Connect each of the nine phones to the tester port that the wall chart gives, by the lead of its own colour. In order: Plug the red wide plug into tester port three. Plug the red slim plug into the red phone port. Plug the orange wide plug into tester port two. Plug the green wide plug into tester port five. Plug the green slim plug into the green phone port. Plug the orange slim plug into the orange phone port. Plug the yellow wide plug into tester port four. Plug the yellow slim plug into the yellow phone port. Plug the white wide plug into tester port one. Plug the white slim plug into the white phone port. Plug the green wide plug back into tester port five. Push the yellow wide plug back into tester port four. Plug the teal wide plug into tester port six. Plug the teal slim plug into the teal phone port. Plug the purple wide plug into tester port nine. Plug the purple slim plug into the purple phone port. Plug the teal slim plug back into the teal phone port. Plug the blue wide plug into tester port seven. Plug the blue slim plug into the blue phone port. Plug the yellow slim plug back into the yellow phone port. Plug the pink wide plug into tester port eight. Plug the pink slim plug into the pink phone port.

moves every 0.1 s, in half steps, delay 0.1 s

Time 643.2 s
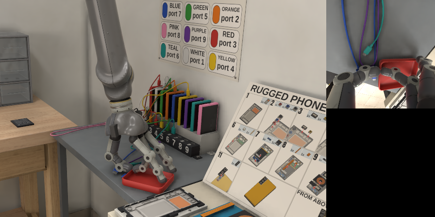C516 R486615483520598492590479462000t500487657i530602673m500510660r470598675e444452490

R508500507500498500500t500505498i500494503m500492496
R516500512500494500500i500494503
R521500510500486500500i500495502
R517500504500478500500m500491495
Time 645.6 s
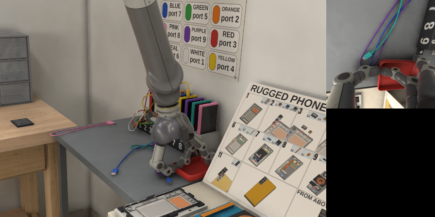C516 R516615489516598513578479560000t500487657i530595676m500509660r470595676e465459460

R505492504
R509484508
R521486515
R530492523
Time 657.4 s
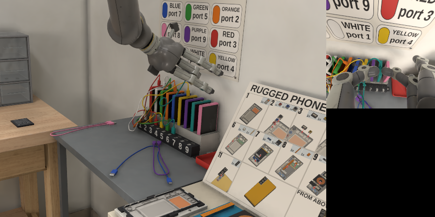C516 R527557535570554547560492420004t500485658i530595677m500512660r470594676e465450434

R523522525
R523520522
R517514514
R506506505
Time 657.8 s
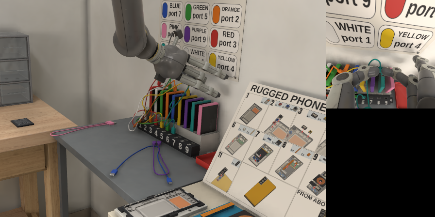C516 R532562541572550548559492419004t500485658i530595677m500512660r470594676e469459437

hold
hold
hold
hold
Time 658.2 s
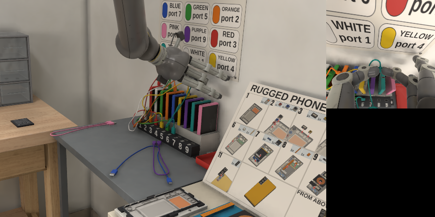C516 R533562541572550548559492419004t500485658i530595677m500512660r470594676e470460438

R500500500
R501502498
R502506494502500501500
R505512488
R505514485503500500500
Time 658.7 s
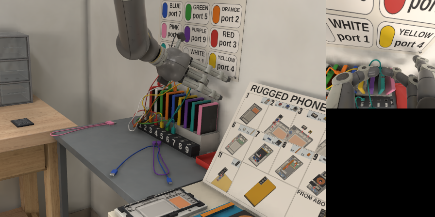C516 R534563541572550548559493419004t500485658i530595677m500512660r470594676e470460437

R505514485504500501500
R503514490m500484491
R504516493503500500500
R503516497
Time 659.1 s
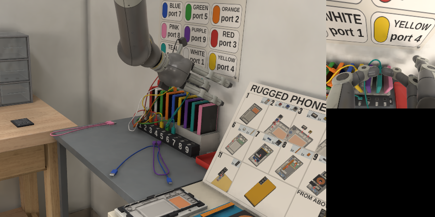C516 R535567538572549549559495419004t500485658i530595677m500512660r470594676e471463434

R501514498
R498508499
R497504500
hold
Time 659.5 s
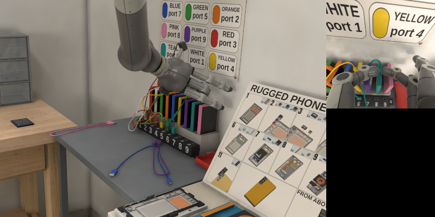C516 R535569537572549550559496419004t500485658i530595677m500512661r470594676e472467433

hold
hold
hold
R499498502
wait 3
R500502500
R502504501
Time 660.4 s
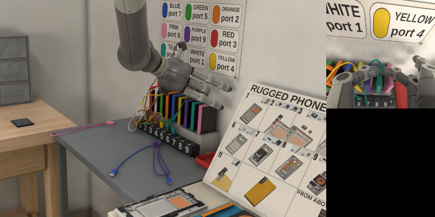C516 R535569538572549549559496419004t500485658i530595677m500512661r470594676e472467434

R502506501
R502506501e502508494
R502506501
R503504500t500512493m500481488
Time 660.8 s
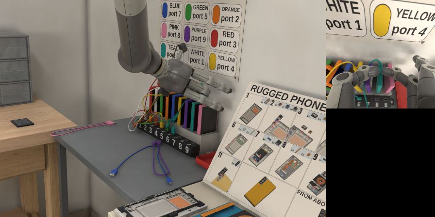C516 R535571538572549550559496419004t500485658i530595677m500512661r470594676e473468434

R502504501
hold
R500502500
hold
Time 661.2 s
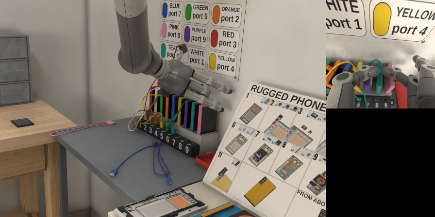C516 R535571538572549550559496419004t500485658i530595677m500512661r470594676e473469434

Rt500514491m500478486r500501500
Rt500516490m500475483
R501504498
R501506498
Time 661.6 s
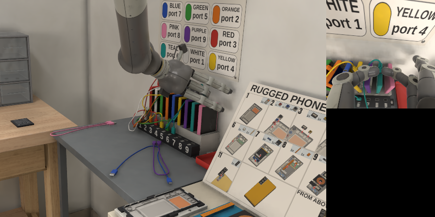C516 R535571538572549550559496419004t500485659i530595677m500512661r470595676e473469434

R501508498t500517489m500474482
R501510498
R503512500
R503516500
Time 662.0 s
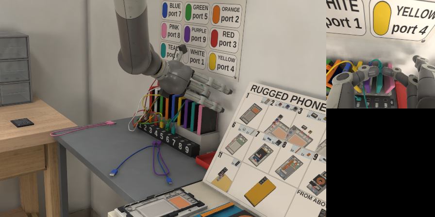C516 R535571538572548550559496419004t500485659i530595677m500512661r470595676e473469433

R500516500
R500514500500500503500
R500514500
hold
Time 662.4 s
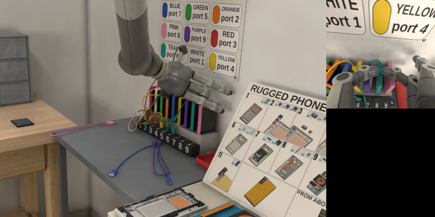C516 R535572538572548550559496419004t500485659i530595677m500512660r470595676e474470433

hold
R500512500t500515491i500503498m500477485r500502499
R501510498t500507495i500514492m500488492r500514493
Rt500498499i500517491m500501498r500523486
Rt500495500i500522486m500506500r500522486
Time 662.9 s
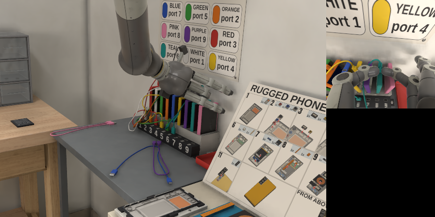C516 R535572538572549550559496419004t500484658i530602672m500512660r470603672e473470433

Rt500494500i500517487m500507500r500516489
R502496501i500512490m500506501r500509492
R499486502499500502500t500498500i500507494
R500478503497502503500r500503497
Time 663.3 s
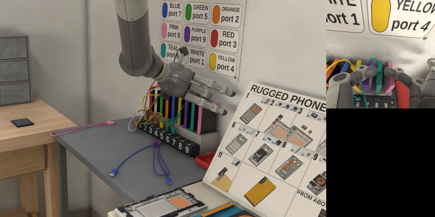C516 R536573538571549550559496419016t500479658i530622658m500518660r470622660e474470433

R505484504492504506500
R509492505488504511500m500499500
R510496506488504514500
R508496507490504512500r500505496
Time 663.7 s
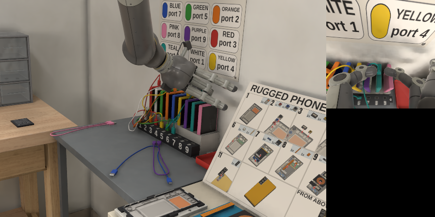C516 R537570539569556545557495418016t500479658i530625657m500518660r470622660e471463438

R503496505493502508500
Rr500502498
hold
hold
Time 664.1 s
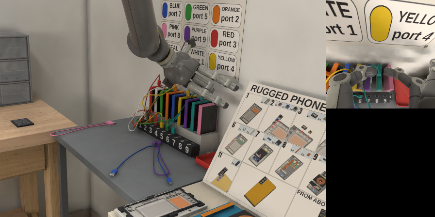C516 R538570539567561542556495417015t500479658i530625657m500518660r470625657e468458444

hold
hold
R500500503t500505500m500495500
R499500504
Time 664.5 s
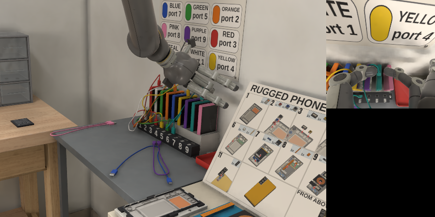C516 R538570539567561542556494417015t500479658i530625657m500518660r470625657e468458444

Rt500505500m500495500
R499502502t500501499i500499501m500498499r500499501
R500504500t500505497i500495505m500492496r500495505
R500506500t500500499i500500501m500498499r500499500
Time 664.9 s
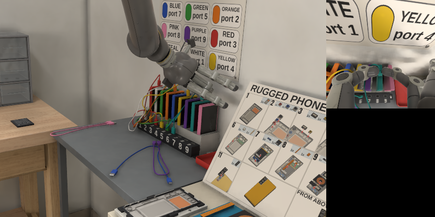C516 R537570540567561542556494417005t500484658i530624657m500512659r470624657e468458444

R501508498t500503498i500496503m500494497r500497503
R500510497t500500501i500502498m500503502r500503497
R501512496t500500502i500504497
R500514494i500505496m500504503
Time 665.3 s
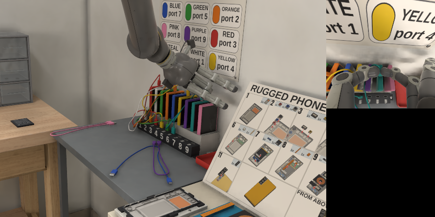C516 R537570540567561542556494417001t500485656i530620661m500510658r470623659e469459444

R501516493t500500503i500503497m500504503r500505496
R501520493m500504503r500505496
R501522493i500501499
R498524493m500504502r500500499
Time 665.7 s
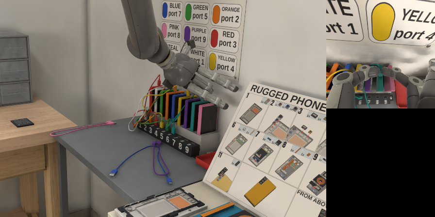C516 R538570540568561542556494417002t500486657i530624657m500512660r470625657e469459444

Rt500499502
Rr500502498
R499524492r500503497
Rr500503497
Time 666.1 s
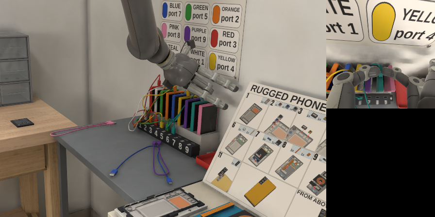C516 R538570540568560542556494418002t500486657i530625657m500512660r470621660e469460444

Rt500498503r500505496
R498524490
R496526489r500505496
R496528489m500504503
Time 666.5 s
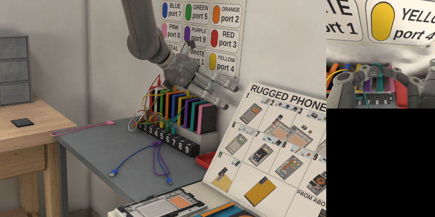C516 R538571540568560542556494418002t500486658i530625657m500512660r470623659e469460444

R496530486t500497503
hold
hold
Rm500499499
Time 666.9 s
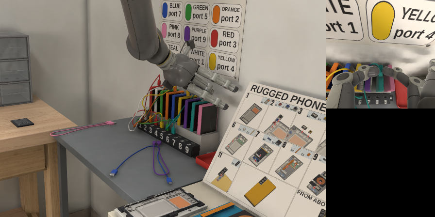C516 R538571540568560542556494418007t500484658i530625657m500515662r470625657e469460444

Rm500497498
Rt500500502
hold
R499530486m500499499
R499530483
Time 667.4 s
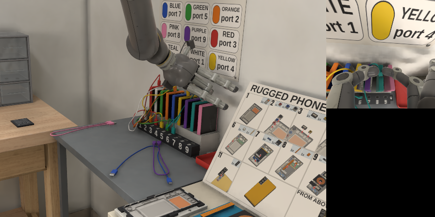C516 R537571540568560542556494418005t500484658i530625657m500513661r470625657e469460444

R497530482t500501502
R499530480
R500532482t500502501
hold
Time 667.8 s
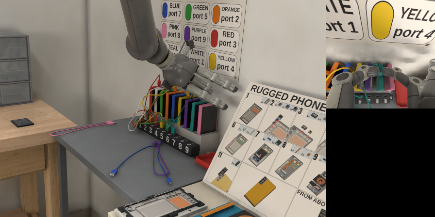C516 R537571539568560543556495418006t500483659i530625657m500512660r470625657e469460443

Rt500503500
hold
Rt500504500
R503532481
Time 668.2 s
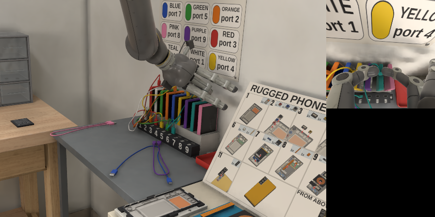C516 R537571540568560543556495418005t500484658i530625657m500512660r470625657e469460443

R503532479
R505532475t500504500
R507532477t500504501
R505530485t500499502m500499499
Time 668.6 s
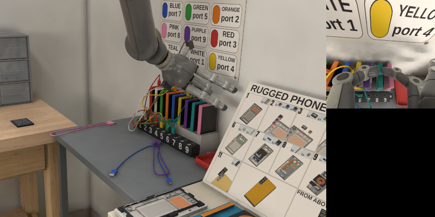C516 R537571538568560542556495417002t500487656i530625657m500513660r470625657e469460442

Rt500499501i500497502m500496498r500498502
Rt500501500i500493506m500493497r500493506
Ri500493506m500493497
R506526490i500494505r500493505
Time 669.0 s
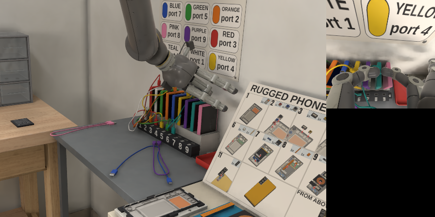C516 R537571537567560542556495418001t500486655i530622659m500510659r470623659e469460442

R504516493t500500501i500498501m500498498r500499501
R503504497t500497502i500504497m500504500r500504497
R501504498t500494503i500508494m500508501r500507494
R501504498m500508502r500505495
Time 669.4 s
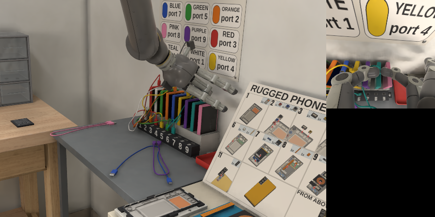C516 R537571537567561542556495417001t500485655i530618662m500510658r470620662e469459442

Rt500494503i500503497
R498504499r500505496e502504494
R485492490499496502500t500496503i500502498m500501500r500505496e497490485
R474480481497490503500i500504496e489470472
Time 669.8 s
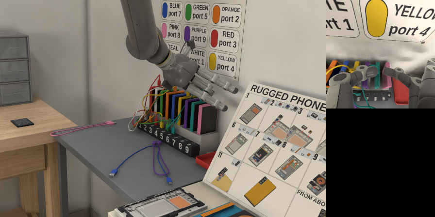C516 R537571537567561542556494417014t500480657i530622659m500518660r470620661e469458442

R473470479493478505500t500499501i500504496e480454467
R474470478488464508500t500501499
R474470478485456511500
R471470475484450513500i500503497
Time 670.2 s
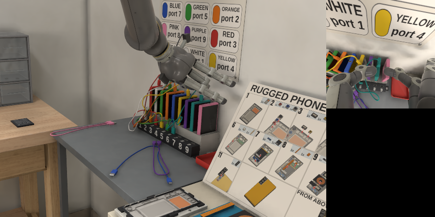C516 R531565533558566548569492428016t500478659i530622659m500518660r470625657e465449436

R467472474482448508500
R463478476482448506500t500501500i500503497
R460488476479448503500
R460494476477448502500
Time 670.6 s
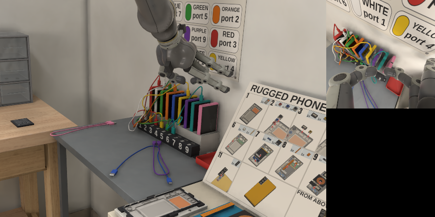C516 R523560528533576556591489460015t500479658i530621660m500518660r470625657e457438433

R457496476479446500500i500503497
R457496476479448500500
R457496476479448500500
R454498479479448500500i500503497
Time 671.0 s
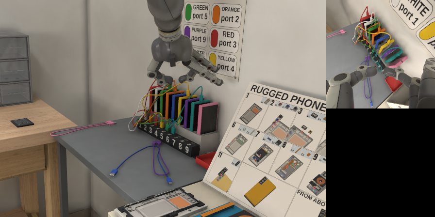C516 R513559523512584552599485501015t500480658i530620661m500518660r470625657e454433435

R455502482479448500500
R456506483479448497500i500503497
R458512485480448493500i500503497
R457518489484448488500i500506494
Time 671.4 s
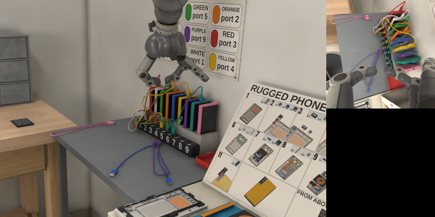C516 R502559518495592540590487541015t500480658i530618663m500518660r470625657e452432438

R458526493485448487500
R464532498485450487500
R472538505487450484500
R481542510492450482500
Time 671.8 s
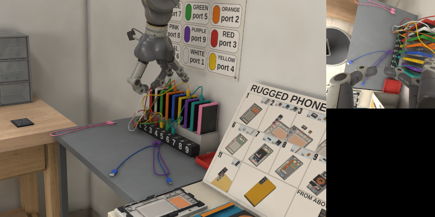C516 R493565516491596526565486574015t500480658i530619662m500518660r470625657e451432444

R488544514493450481500
R496546517493450481500
R502546523496450480500
R509544523499450480500
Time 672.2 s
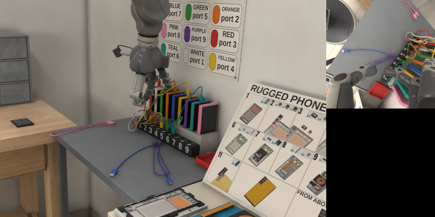C516 R491575519496598518529484594015t500480658i530619662m500518660r470625657e453436451

R513542522504450480500
R516542524508450481500
R519540524511450481500
R522540524511450481500
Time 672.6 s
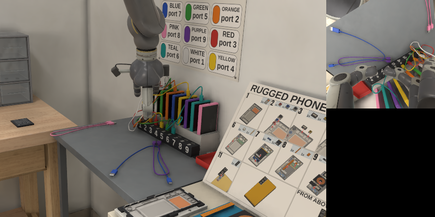C516 R494585524503598520488481597015t500480658i530619662m500518660r470625657e457443455

R523538525511450481500
R523538525513450482500
R523540525512452484500
R524540524512452484500
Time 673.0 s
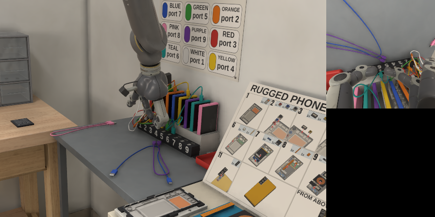C516 R499594530507595530448478582015t500480658i530619662m500518660r470625657e464453452

R520540520512456484500
R515540516510464485500
R509540511506478490500
R505540504503490497500
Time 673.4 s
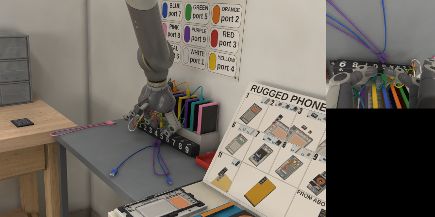C516 R503603535506592539421480558015t500480658i530619662m500518660r470625657e471467446

R502526501
R501508498
R498500499501500498500
hold
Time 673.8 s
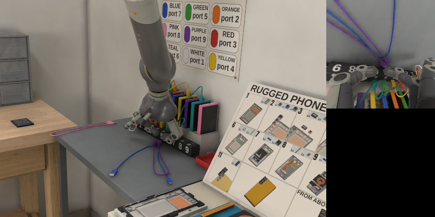C516 R504609536505591541418481554015t500480658i530619662m500518660r470625657e473473446

hold
R498500499498492499500t500504500m500496500
R497502497498484496500t500502499i500505495m500497499r500499501
R497506497498480496500t500507496i500503498m500489494r500496503
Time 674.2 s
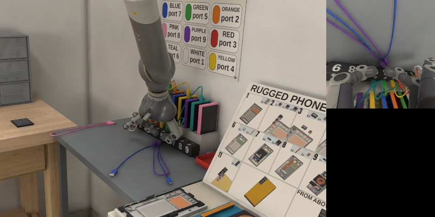C516 R503609536505591541417481552014t500480658i530619662m500517660r470625657e473473445

R497508497497478495500t500501499i500506495m500498499r500499500
R498508499498482496500t500505497i500503497m500492496r500498502
R497510497498490499500t500500502i500504497m500503503r500503498
R498514499t500501500i500501499m500497500r500499501
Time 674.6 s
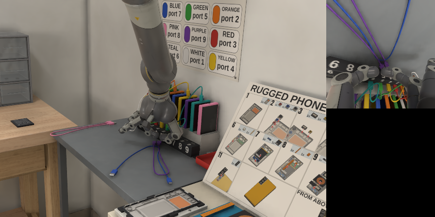C516 R503610535502592540409485539003t500484656i530623659m500511657r470623658e475477443

R500518500t500499502i500502498m500504503r500501499
R500520500m500503502r500502498
R500518500i500503497
R500510500
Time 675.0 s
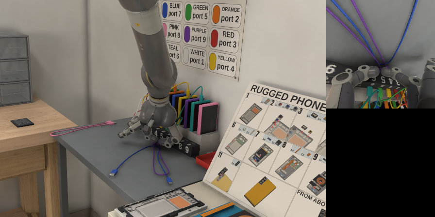C516 R502614535502592540408485537004t500485657i530622660m500512659r470622660e475480443

hold
hold
Rt500504500i500503497m500496500r500502498
Rt500505500m500495500
Rt500505500m500495500
